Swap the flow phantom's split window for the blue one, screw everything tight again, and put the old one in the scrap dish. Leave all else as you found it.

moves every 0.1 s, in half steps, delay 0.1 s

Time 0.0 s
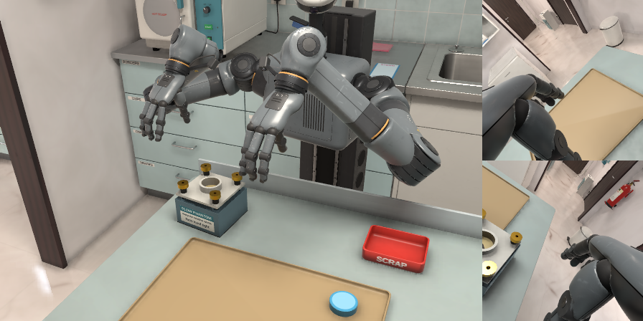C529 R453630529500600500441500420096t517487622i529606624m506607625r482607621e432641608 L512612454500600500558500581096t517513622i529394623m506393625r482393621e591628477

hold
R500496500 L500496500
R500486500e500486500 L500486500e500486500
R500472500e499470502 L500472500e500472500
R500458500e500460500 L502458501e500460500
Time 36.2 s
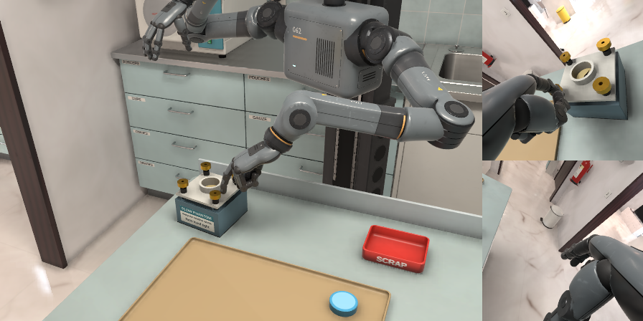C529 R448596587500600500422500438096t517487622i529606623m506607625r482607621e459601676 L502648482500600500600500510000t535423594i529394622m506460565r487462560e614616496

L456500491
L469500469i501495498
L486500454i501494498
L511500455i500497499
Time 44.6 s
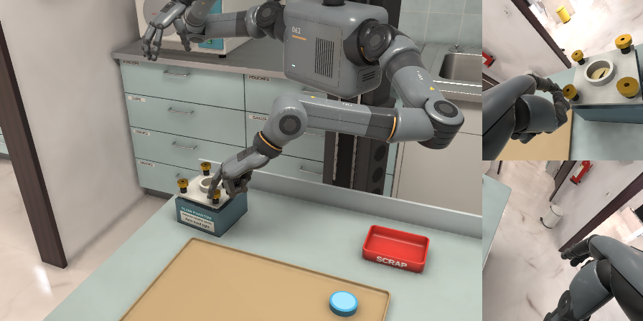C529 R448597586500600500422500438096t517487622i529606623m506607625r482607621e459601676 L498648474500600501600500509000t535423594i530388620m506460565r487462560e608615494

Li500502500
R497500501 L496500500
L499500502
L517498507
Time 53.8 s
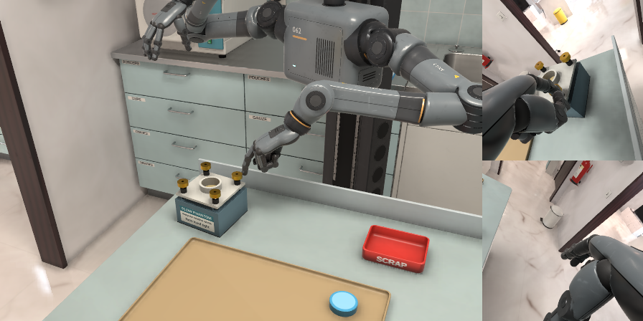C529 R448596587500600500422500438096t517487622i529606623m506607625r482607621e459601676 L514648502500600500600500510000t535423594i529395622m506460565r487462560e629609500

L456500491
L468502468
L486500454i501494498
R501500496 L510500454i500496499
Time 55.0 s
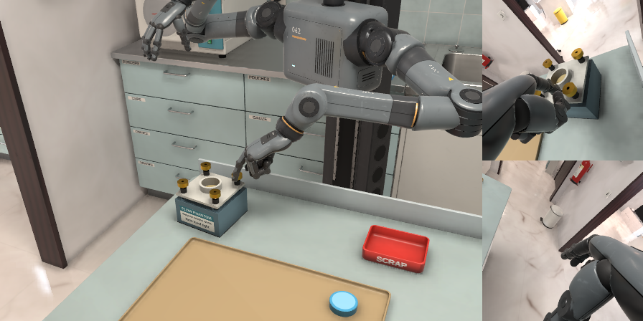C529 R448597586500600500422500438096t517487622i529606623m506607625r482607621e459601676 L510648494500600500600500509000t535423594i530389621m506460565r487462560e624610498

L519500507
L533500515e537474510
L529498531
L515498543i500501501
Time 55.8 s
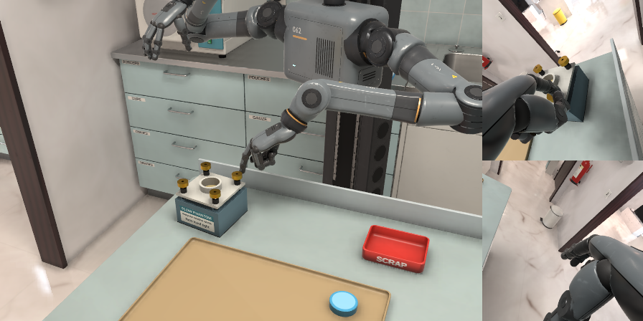C529 R448596587500600500422500438096t517487622i529606623m506607625r482607621e459601676 L512648504500600500600500509000t535423594i529394622m506460565r487462560e627609499

L471500471i500498499
L487498456i501495498
R501500496 L512500453i500497498
L532500463
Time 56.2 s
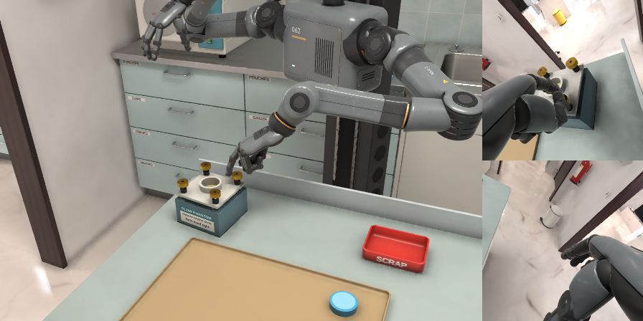C529 R447597587500600500422500438096t517487622i529606623m506607625r482607621e459601676 L507648496500600500600500509000t535423594i530388620m506460565r487462560e621611497

L542500487
L541500510i500500501
L529500531
R499500504 L509498542i500501501
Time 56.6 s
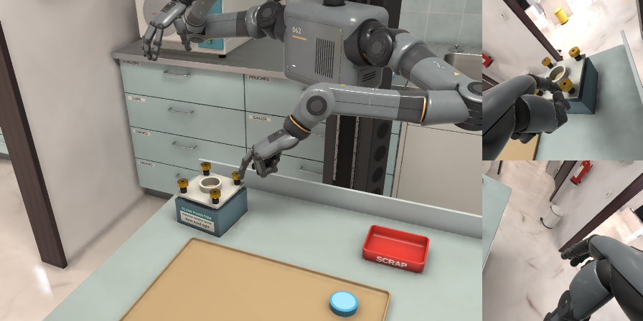C529 R448596586500600500422500438096t517487622i529606623m506607625r482607621e459601676 L515648495500600500600500510000t535423594i530387619m506460565r487462560e628607499

R499500504 L486500546i500501500
L469498535
L457500515
L454502490
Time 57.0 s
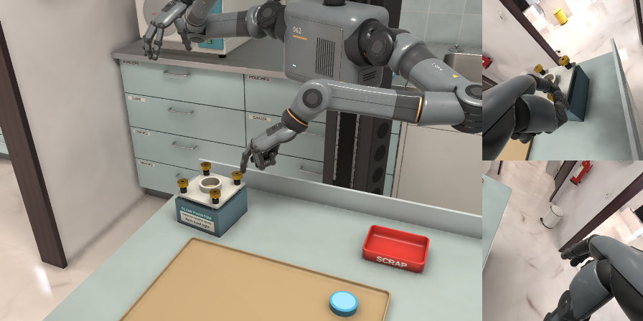C529 R448596587500600500422500438096t517487622i529606623m506607625r482607621e459601676 L512648504500600500600500510000t535423594i529394622m506460565r487462560e627608499

L467500470i500496499
L487500456
R503498497 L513500458i500499500
L528498468i500501500
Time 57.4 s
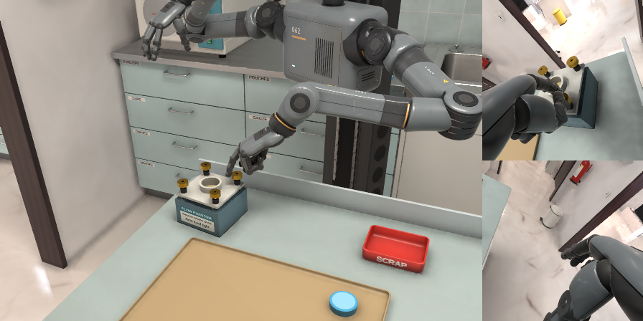C529 R447597587500600500422500438096t517487622i529606623m506607625r482607621e459601676 L507648497500600500600500509000t535423594i530388620m506460565r487462560e620611497

R503500499 L522498483
hold
R497500501 Li500501501
hold
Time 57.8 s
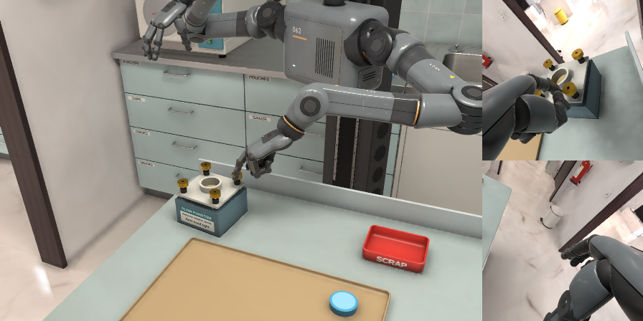C529 R448596586500600500422500438096t517487622i529606623m506607625r482607621e459601676 L511648494500600500600500509000t535423594i530389620m506460565r487462560e624608498

R499500502 L497500501
Li500501500
L509500504
L527500508
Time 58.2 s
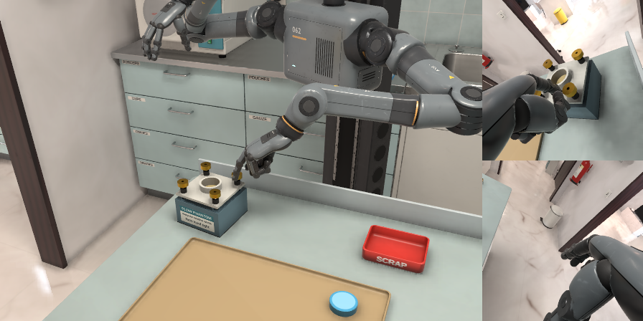C529 R448596586500600500422500438096t517487622i529606623m506607625r482607621e459601676 L510648494500600500600500509000t535423594i530390621m506460565r487462560e624609498

L533500520
L525500534
L506500543
L485500543
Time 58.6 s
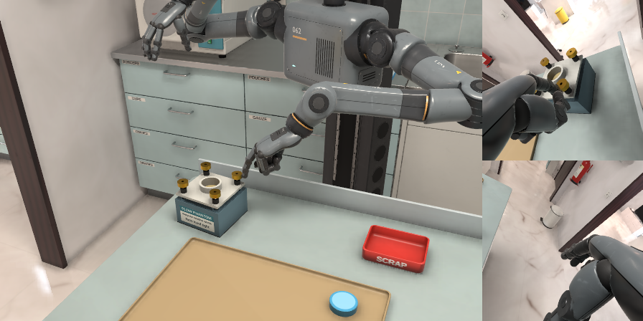C529 R448596586500600500422500438096t517487622i529606623m506607625r482607621e459601676 L516648498500600500599500510000t535423594i529391621m506460565r487462560e630606500

L467498528
L460500510
L461500489i501495498
L469500470i501494498
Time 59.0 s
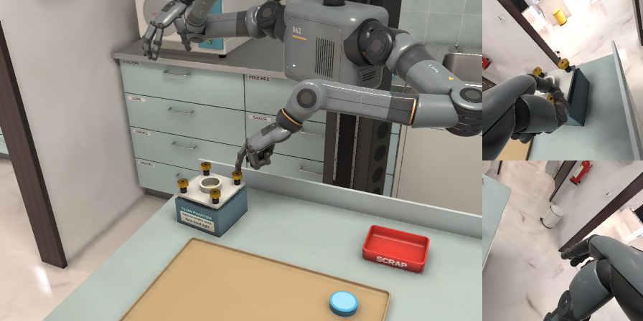C529 R448596587500600500422500438096t517487622i529606623m506607625r482607621e459601676 L510648504500600500600500509000t535423594i529394622m506460565r487462560e624610498

L486500460
L507500455i500498499
R503500497 L524500467i500501500
L537500482i500502501
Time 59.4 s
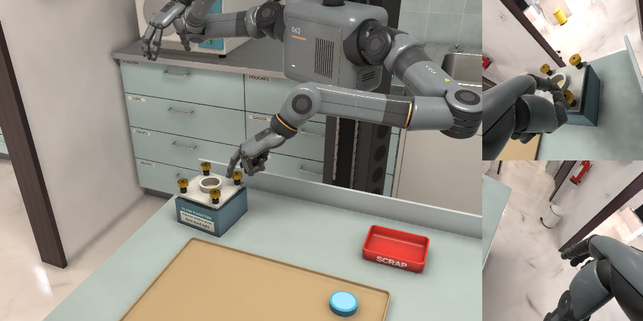C529 R447597586500600500422500438096t517487622i529606623m506607625r482607621e459601676 L509648495500600500600500509000t535423594i530387619m506460565r487462560e623609497

L540496497i500503501
L535492505
R499500504 L518484509i500502501
R499500502 L501474509
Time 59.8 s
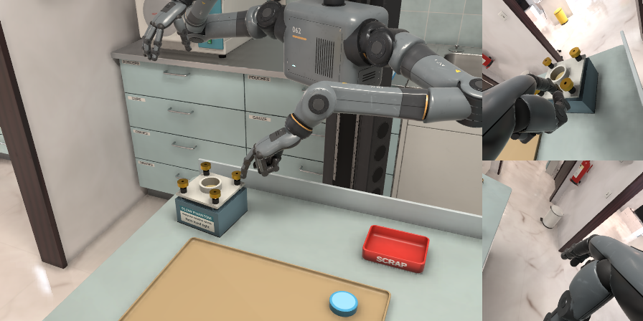C529 R448596586500600500422500438096t517487622i529606623m506607625r482607621e459601676 L516646495500600500600500509000t535423594i530390620m506460565r487462560e630604499

L475472509
L447478515
L431484518
L431486518
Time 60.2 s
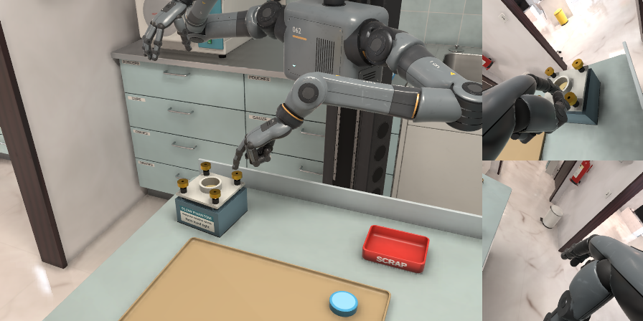C529 R448596586500600500422500438096t517487622i529606623m506607625r482607621e459601676 L508642498500600500600500509000t535423594i529390621m506460565r487462560e624606497

L442488516
L454490512
L471492508
L488496504
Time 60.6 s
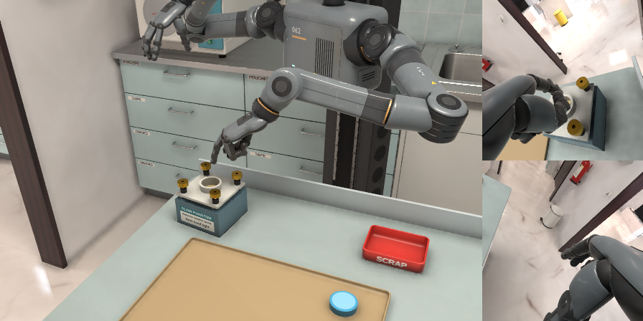C529 R448597587500600500422500438096t517487622i529606623m506607625r482607621e459601676 L496639501500600500600500509000t535423594i529390621m506460565r487462560e609611493

L497500501
L500500500
hold
Lt500502503
Lt499516515i500501501m500502512
Lt493547530i500502502m500489540r500500502
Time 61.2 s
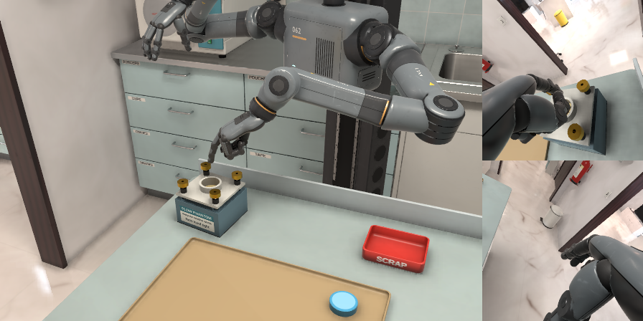C529 R448597586500600500422500438096t517487622i529606623m506607625r482607621e459601676 L495639501500600500600500510000t535424596i529390621m506460565r487462560e607612493

Lt487571528i499505503m500458557r500499504
Lt486568515i500503501m500435546r500499505
Lt487548501i500502501m500443522r500498504
Lt492528495m500468503r500498504
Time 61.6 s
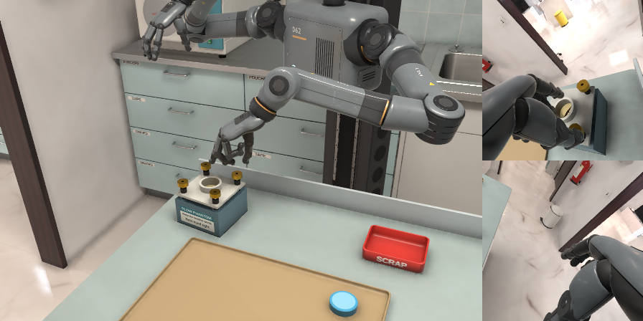C529 R448597586500600500422500438096t517487622i529606623m506607625r482607621e459601676 L495639501500600500600500510059t525485627i529394623m506427622r487461563e607612493

Lm500488499r500499502
hold
L500500500500502500500t499496501i500502501m500501500
L501502498500532500500t500493502i500505502m500505500
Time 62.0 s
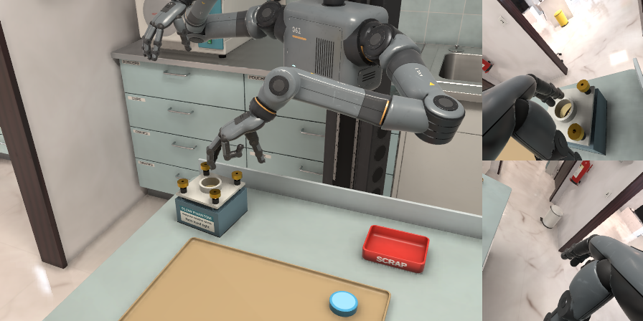C529 R448597586500600500422500438096t517487622i529606623m506607625r482607621e459601676 L495639501500600500600500510096t517512622i529394623m506394625r487460567e607612493

L501506498498572499500t500492501i499506501m500506500
L501508498500592500500t500493501i499510501m500510500
L499508497502596501500t500494500i499510500m500512500
L497506497501596503500t500490500m500512500
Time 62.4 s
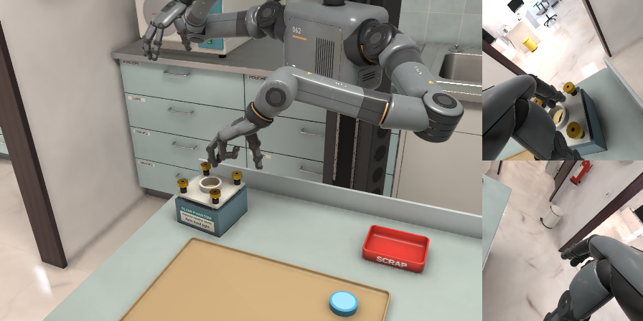C529 R448596586500600500422500438096t517487622i529606623m506607625r482607621e459601676 L496640500501600500594499467087t517504624i528402626m506400625r487460566e605610492

L498506499499598502500t500490500i499506499m500512500
L497506501500598500500t500489500i499509499m500512500
L497506501501594498500t500489500i499510500m500512500
L497504501501564498500t500490500i499511500m500505500
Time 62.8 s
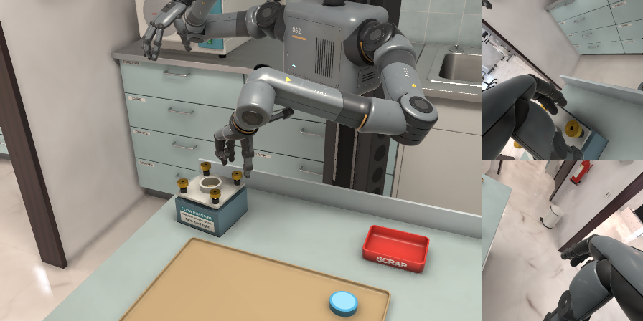C529 R448596586500600500422500438096t517487622i529606623m506607625r482607621e459601676 L495642500499600500549500413063t517493624i527413625m506416625r487460566e589611492

L499502502500526500500t500492500i500505500m500505500
L502500501498506499500t500498500i500505500
Lt499498500i500503500
L502500501t500494499i500505499m500504499
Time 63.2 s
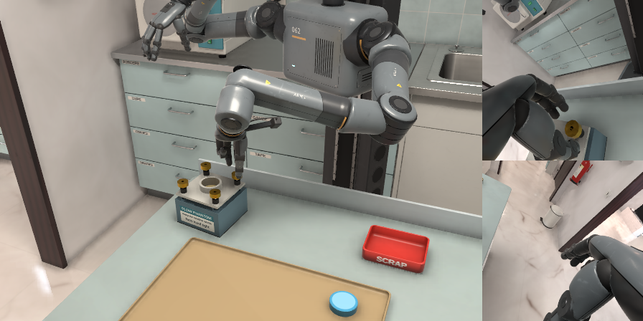C529 R447597586500600500422500438096t517487622i529606623m506607625r482607621e459601676 L495643500500600500521500402044t517483624i526422625m506423625r487460566e581611493

L500510500t500498500i500501500m500501500
L502520501t500492499i500505499m500505499r500500499
L503524499t500501500i500500501m500501500r500500501
L504522500t500498500i500501500m500501500r500499500
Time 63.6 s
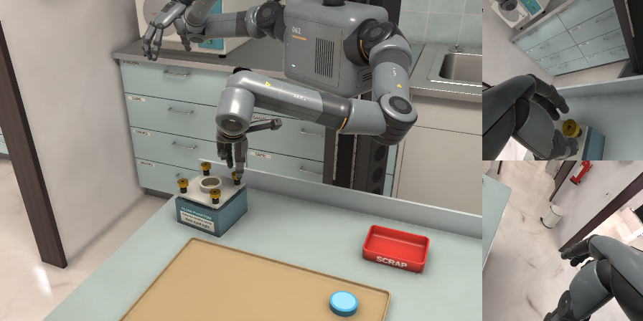C529 R448597586500600500422500438096t517487622i529606623m506607625r482607621e459601676 L495645500500600500521500402035t517478623i526427624m506427624r487460566e581612493

L502514501500498500500t500501500i500500501m500500501r500500501
L499506502500496500500t500494500i499507499m500506500
L500500500500498500500t500493500i499509500m500508500
Lt500494499i500503499m500503499r500500499
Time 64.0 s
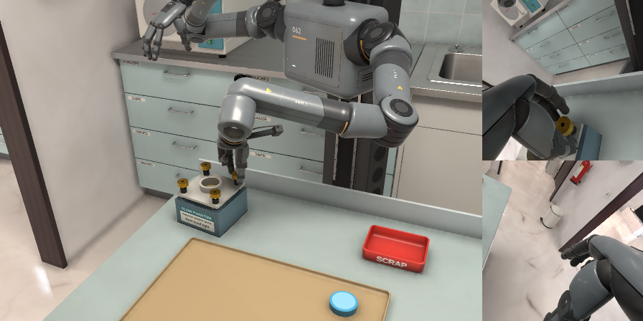C529 R448597586500600500422500438096t517487622i529606623m506607625r482607621e459601676 L496648500500600500523500403033t517478623i526428625m506429625r487460567e582613493

L500498500500472500500t500501500i500501500m500501500r500500499
L502498501500436500500t500497500
L504498500500414500500t500498500i500499500m500499500
L504498501500410500500t500497500r500500501
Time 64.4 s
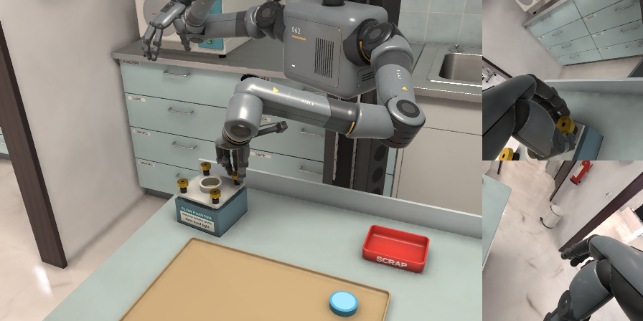C529 R447597586500600500422500438096t517487622i529606623m506607625r482607621e459601676 L496648500501600500551499414024t517473623i525433625m506433625r487460566e593614493

L503498503502408501500t500501500i500501500m500501500
L501498503502408501500t500496499i500504499m500504499r500500499
L499498502500410500500t501490498i499507499m500507499r500500497
L499500502500410500500t501487497i499507499m500507498
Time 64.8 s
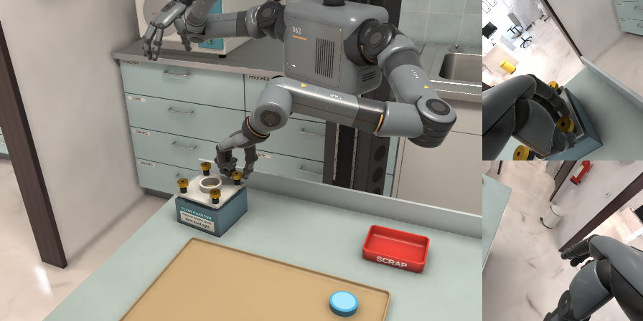C529 R448597586500600500422500438096t517487622i529606623m506607625r482607621e459601676 L496647500501600500591499458023t517471623i525432624m506432625r487460567e604613493

L502500501499410502500r500500497
L502500501499410502500t501488496i499507498m500508497r500500497
L500500500500410500500t501489497r500500497
L500500500501408498500r500500497
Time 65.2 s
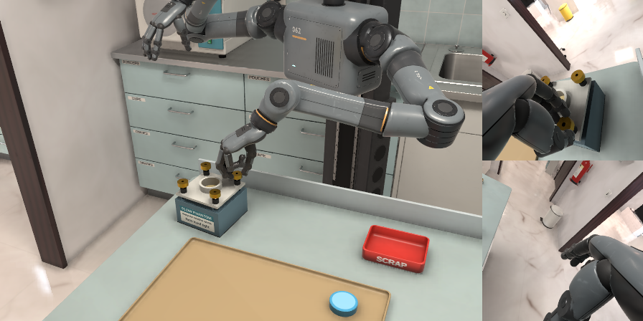C529 R448597587500600500422500438096t517487622i529606623m506607625r482607621e459601676 L496647501500600500597500523018t517468623i525434625m506433625r487460563e608616495

L501500498501408498500r500500497
L500500500500410500500
L500500500498410499500r500499497
L500500500499410497500e410526520
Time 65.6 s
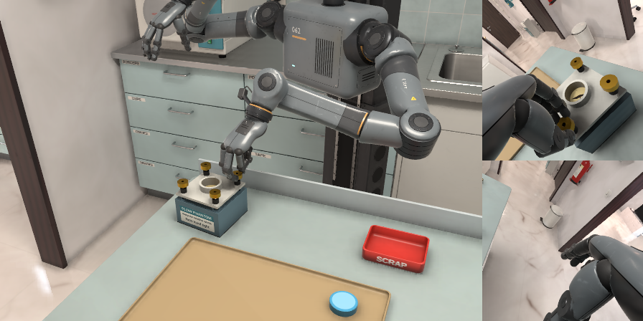C529 R447597587500600500422500438096t517487622i529606623m506607625r482607621e459601676 L495647501500600501561500579018t518469623i525434624m506434624r487460559e596624497

L497500501501420498500e425470494
L499500504501432498500m500507498r500499499e441392459
L499500502499438497500e448352453
L502498501501428496500e439350474
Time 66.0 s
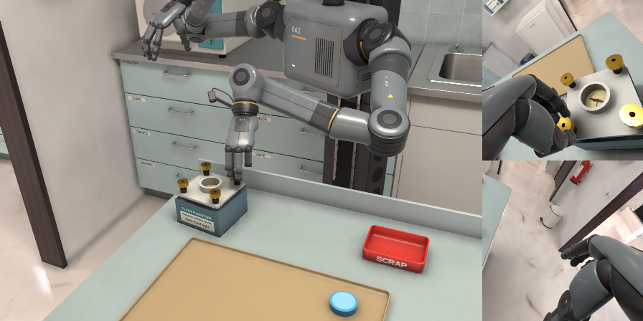C529 R448597586500600500422500438096t517487622i529606623m506607625r482607621e459601676 L495647501499600500505500600018t517469623i525435624m506434624r487459557e580616495

L503496499501420498500e432370497
L503496499501444498500e455422506
L502496501500478500500
hold
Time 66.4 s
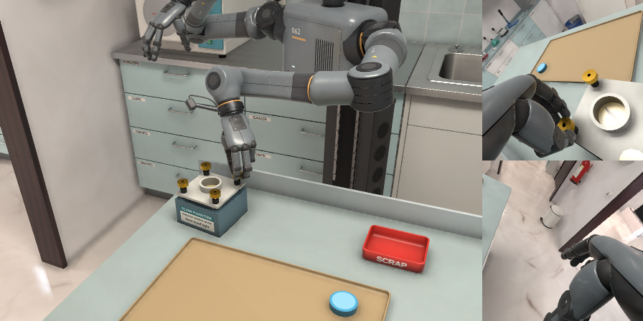C529 R447597587500600500422500438096t517487622i529606623m506607625r482607621e459601676 L495646501500600499457501590018t518469623i525435624m506434625r487458557e568591493

hold
L503482499501516498500e511474494
L501466492501530498500t499487496i500506499r500499500e525448491
L498470461502540501500e540434490
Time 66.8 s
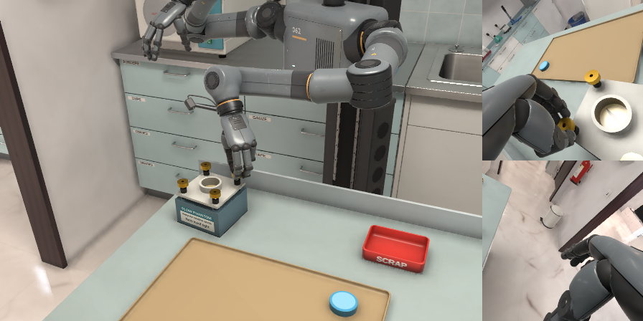C529 R447597586500600500422500438096t517487622i529606623m506607625r482607621e459601676 L495645501500600499459501591018t518469623i525435624m506434625r487458557e568588493

L498486424502546501500e556454488
L496494397502552501500
L495500384499558502500
L494502379499560502500
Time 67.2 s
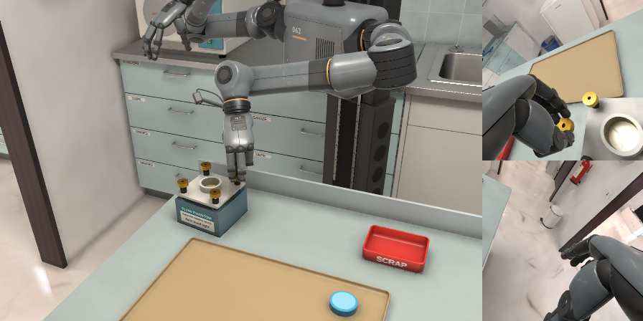C529 R448596587500600500422500438096t517487622i529606623m506607625r482607621e459601676 L494641487501600501491499600018t516469623i525435624m506434625r486457557e579579490

L495504382499560502500
L496524391499556502500
L496550397499552504500t502488496
L496572408499546504500
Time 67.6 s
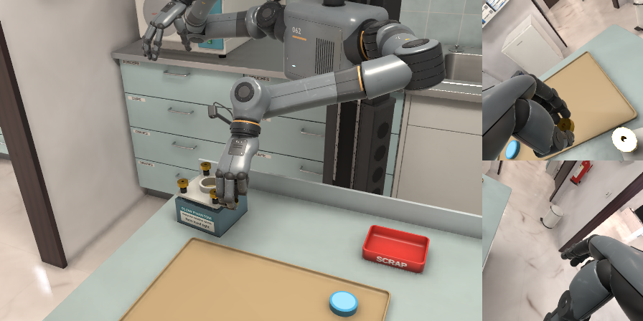C529 R448596586500600500422500438096t517487622i529606623m506607625r482607621e459601676 L493643462501600501534499594018t516469623i525435625m506434625r486457557e592579489

L496580417499540502500
L497576432499534502500
L496568445499528504500
L500562463499520502500
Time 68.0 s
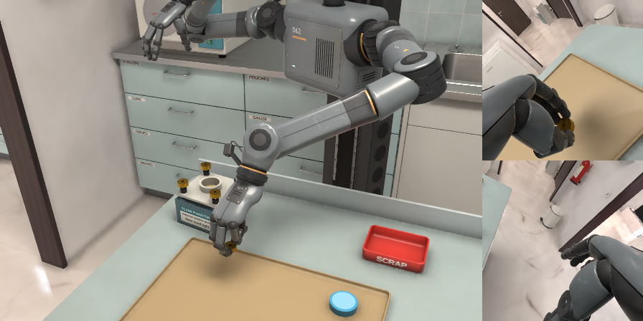C529 R448597586500600500422500438096t517487622i529606623m506607625r482607621e459601676 L493659444501600501561499580018t516469623i525435625m506434625r486457557e591586488

L500556478499512502500e486522503
L499544491
L501530498
L499518502
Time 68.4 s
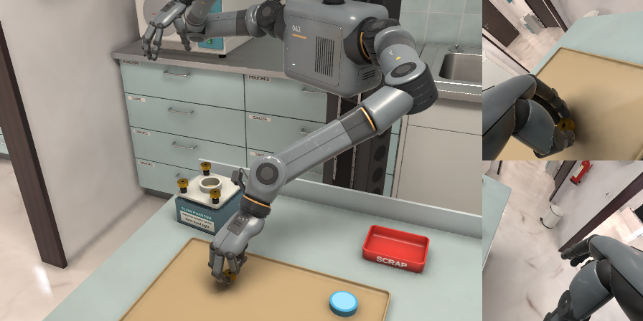C529 R448597586500600500422500438096t517487622i529606623m506607625r482607621e459600677 L492671438500600500569500573018t516469623i525435624m506434625r486457557e588592489

L502512501
hold
hold
L499502497500500500500
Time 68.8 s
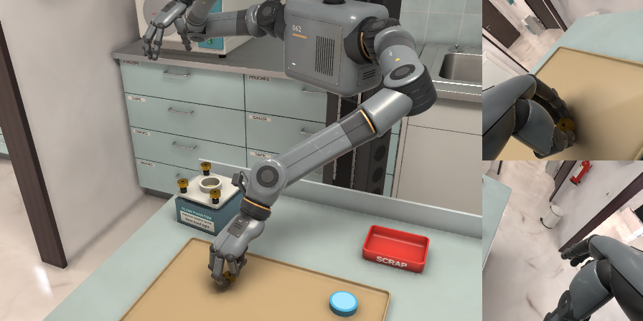C529 R448596587500600500422500438096t517487622i529606623m506607625r482607621e459600677 L492671438499600500568501573018t516469623i525436624m506435624r486457557e588593489

hold
hold
hold
hold
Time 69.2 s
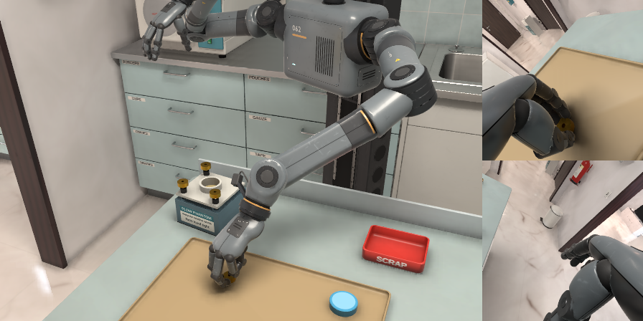C529 R448596587500600500422500438096t517487622i529606623m506607625r482607621e459600676 L492671438499600499568501573018t516469623i525436624m506434625r486457557e588593489

L500500500
Lt503487497
hold
hold
L500500500
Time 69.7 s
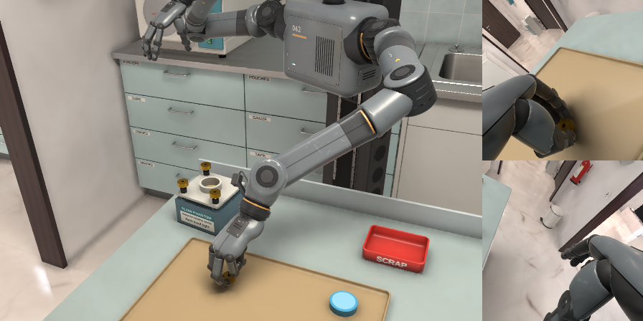C529 R448597586500600500422500438096t517487622i529606623m506607625r482607621e459600676 L492671438499600500568501573018t518469623i525435624m506435625r486457557e588592489

hold
hold
hold
L502506501500498500500t501489497i500505499m500506498
L504512501501496498500t500495499i500502499m500503499
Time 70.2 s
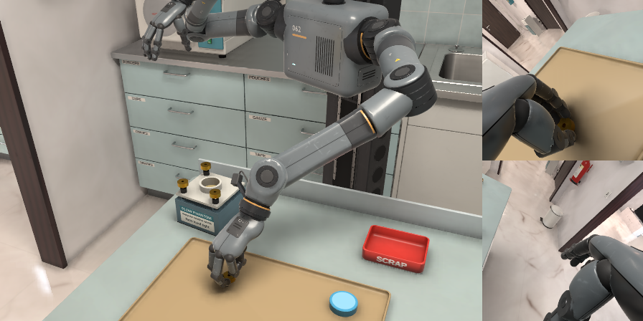C529 R448596586500600500422500438096t517487622i529606623m506607625r482607621e459600676 L492671438499600500568501573018t518469623i525435625m506435625r486457557e588592489

L506512502501498498500t500501500i500499500m500499500
L504508501501502498500
L503490503501504498500t500502500i500499500m500499500
L500460504500508500500t500502500i500498500m500498500
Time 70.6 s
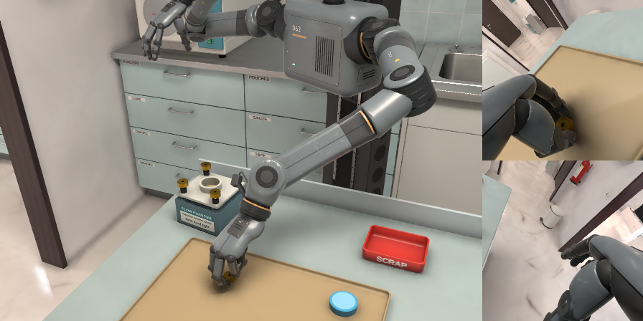C529 R448597587500600500422500438096t517487622i529606623m506607625r482607621e459600677 L492672438500600500568500573021t518470623i525434625m506433625r486457557e588593489

L496432522500534500500t500504500i500496500m500496500
L492418546500564500500t500510500i501492500m500492500r500502504
L491418555500578500500r500501505
L489426554502582501500t499507500r500501505
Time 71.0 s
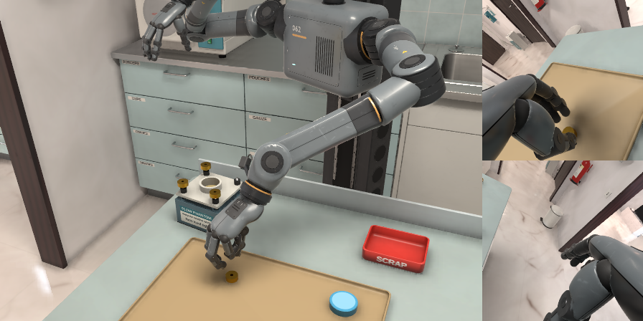C529 R448597586500600500422500438096t517487622i529606623m506607625r482607621e459600676 L492660443500600499584500554029t518475623i526430625m506429625r486458557e592586488

L488432558503586499500i500498500r500501506
L486438563502592501500e485508500
L483448569502598501500r500501504
L484468573502604501500
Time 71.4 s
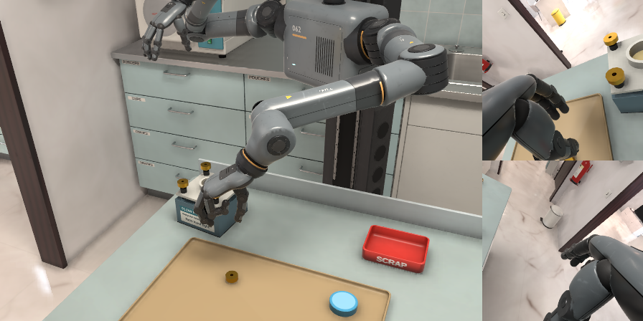C529 R448597586500600500422500438096t517487622i529606623m506607625r482607621e459601676 L489645456500600499600500494040t517482623i526425625m506424625r487459565e593582488

L483486575502608501500
L484498573503608499500e406520514
L484500567501598498500e403514522
L487504555501578498500e418510523
